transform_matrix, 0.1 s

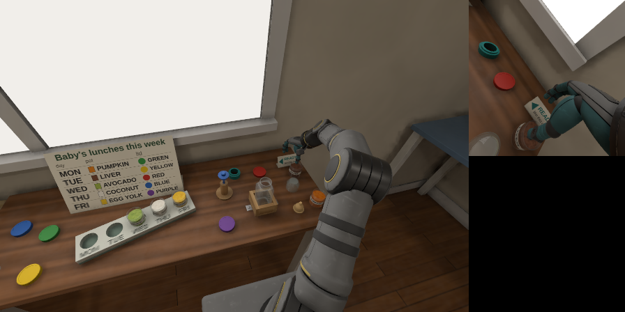R 570 -234 113, 0 0 -100, 98 21 0, 62, tips 12 2 105, 20 77 105, 5 76 105. Base. Camera 20 138 698, 71 -17 -69, -24 -97 0
matrix: -0.206 0.979 -0.004 0.570 0.979 0.206 -0.002 -0.234 -0.001 -0.004 -1.000 0.113; gripper: 0.062; thumb: 0.012 0.002 0.105; index: 0.020 0.077 0.105; middle: 0.005 0.076 0.105
base: 0.000 0.000 0.000

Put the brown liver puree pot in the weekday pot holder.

matrix: -0.298 0.955 -0.003 0.558 0.955 0.298 -0.002 -0.262 -0.001 -0.004 -1.000 0.088; index: 0.020 0.076 0.105
